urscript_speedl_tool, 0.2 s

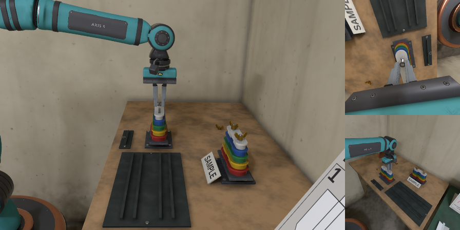R -36 305 1000, 0 100 1, -100 0 -4, 15. Camera 465, 1 33 94, 100 -3 0

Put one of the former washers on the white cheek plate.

speedl(in_tool([0.003, 0.000, 0.031, 0.00, 0.00, 0.00]), a=5)
rq_move(239)
